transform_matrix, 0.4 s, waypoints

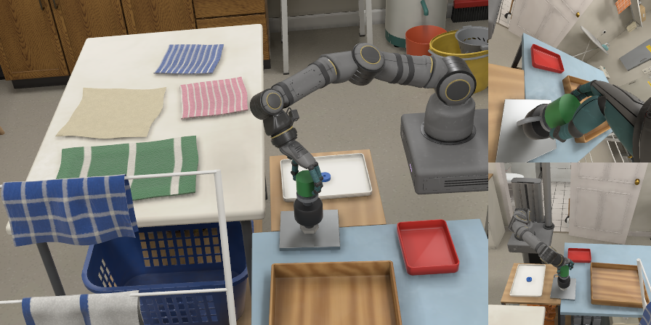R 463 312 162, 0 0 -100, -69 72 0, 60, tips 13 3 105, 18 75 106, 3 75 106. Base. Camera 467 1647 1221, 8 -80 -59, -99 -3 -10
matrix: -0.725 -0.689 0.003 0.463 -0.689 0.725 -0.002 0.312 0.000 -0.004 -1.000 0.162; gripper: 0.060; thumb: 0.013 0.003 0.105; index: 0.018 0.075 0.106; middle: 0.003 0.075 0.106
base: 0.000 0.000 0.000

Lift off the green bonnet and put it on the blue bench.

matrix: -0.988 0.151 0.003 0.462 0.151 0.988 -0.003 0.309 -0.003 -0.003 -1.000 0.162; gripper: 0.059
